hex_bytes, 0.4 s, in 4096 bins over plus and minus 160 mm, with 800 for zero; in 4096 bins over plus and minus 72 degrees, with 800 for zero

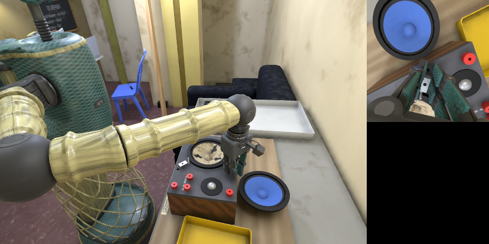R 125 525 479, -1 100 0, -85 0 -53, 15. Base. Camera 1551, -5 56 83, 100 8 0

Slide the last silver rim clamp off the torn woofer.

7FF7FF840800800800FFF800800800
